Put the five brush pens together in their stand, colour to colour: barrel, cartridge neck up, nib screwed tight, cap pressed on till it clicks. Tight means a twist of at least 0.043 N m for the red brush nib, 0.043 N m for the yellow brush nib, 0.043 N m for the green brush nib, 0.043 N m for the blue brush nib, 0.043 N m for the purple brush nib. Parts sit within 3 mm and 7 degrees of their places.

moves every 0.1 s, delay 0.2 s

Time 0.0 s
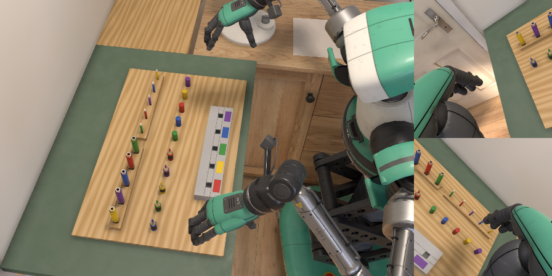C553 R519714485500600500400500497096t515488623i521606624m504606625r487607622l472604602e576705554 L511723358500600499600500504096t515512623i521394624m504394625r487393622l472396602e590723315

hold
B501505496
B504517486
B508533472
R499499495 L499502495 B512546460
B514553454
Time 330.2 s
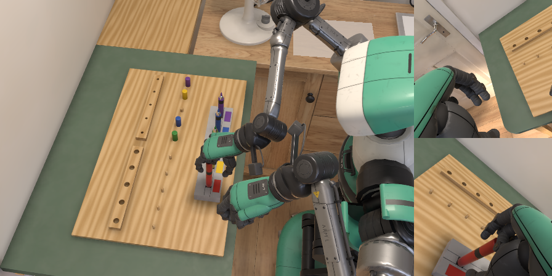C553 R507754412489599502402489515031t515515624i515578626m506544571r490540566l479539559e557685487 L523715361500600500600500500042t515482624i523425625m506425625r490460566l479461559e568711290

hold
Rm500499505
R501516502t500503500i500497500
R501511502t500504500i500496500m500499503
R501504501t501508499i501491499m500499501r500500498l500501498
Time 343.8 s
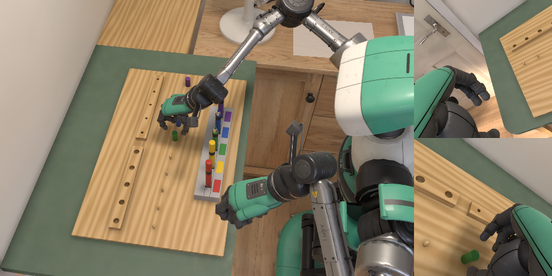C553 R479770458497600501405496532025t515519624i515575625m506544574r490540566l479539559e562701510 L522715361500600500600500500042t515482624i523425625m506425625r490460566l479461559e568711290

R499512503t500504500i500495500
R500512501t500504500i500495500
R500509500t500504500
R500506500t500504500i500495500
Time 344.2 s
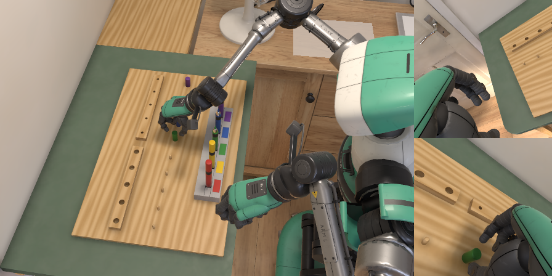C553 R479773459497600502405496532018t515524624i515570625m506544574r490540566l479539559e561702510 L522715361500600500600500500042t515482624i523425625m506425625r490460566l479461559e568711290

R501504500t500504500i500495500
R501502500t500504500i500495500
Rt500504500i500495500
Rt500504500i501495500
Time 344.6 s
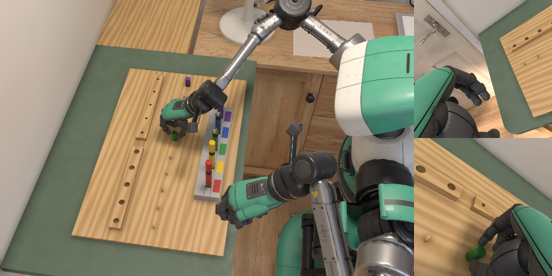C553 R479776459497600502405496532010t515529624i515565625m506544574r490540566l479539559e560704510 L522715361500600500600500500042t515482624i523425625m506425625r490460566l479461559e568711290

Rt500504500i501495500
R500499500t500500499i500498500
R500495500t500504498i500495498m500500499
R501489500t501509497i501491497m500500497r500500497l500500498
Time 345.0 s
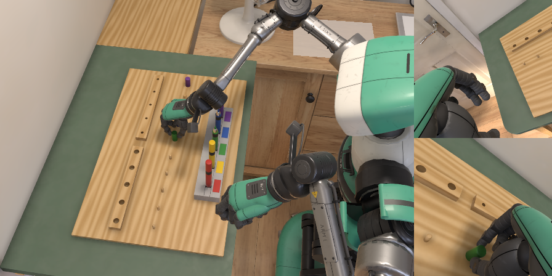C553 R479776459497600502405496532005t515532625i516561626m506544574r490540566l479539559e560704510 L522715361500600500600500500042t515482624i523425625m506425625r490460566l479461559e568711290

R503478499t501512497i502489496
R507468497500501500500m500500497r500500497l501500497
R515461493500503500500m500500497r500500497e510479499
R523459489500504500500m500500497l501501498
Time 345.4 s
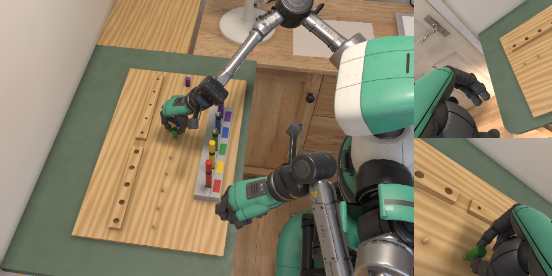C553 R480770459496600502405496532004t515533624i516559625m506544572r490540564l479540558e562702511 L522715361500600500600500500042t515482624i523425625m506425625r490460566l479461559e568711290

R530461485500505500500m500500497r500500497l500500498
R534463484500505499500
R537467483500506499500m500500497r500500497l500500498
R538470483500507499500
